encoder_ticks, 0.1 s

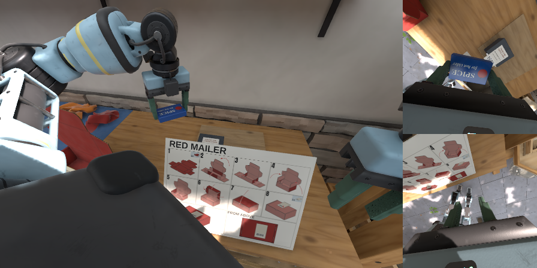R joints 118 18 -66 108 -77 112 -112, 390 -44 347, -1 1 -100, 42 -91 -1, 40. L joints 149 76 -105 119 -77 106 -66, 384 396 322, 2 8 -100, 94 -34 -1, 84. Torso joints 437. Base. Head 43 41. Camera 159 58 576, 55 51 -66, 68 -73 0
3385,2252,1302,3273,1170,3326,777,40,3744,2908,858,3407,1176,3252,1297,84,437,0,0,2048,2536,2519

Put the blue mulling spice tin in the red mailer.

3385,2252,1302,3274,1170,3325,778,40,3744,2908,858,3406,1176,3253,1297,74,437,-9,7,2127,2536,2518
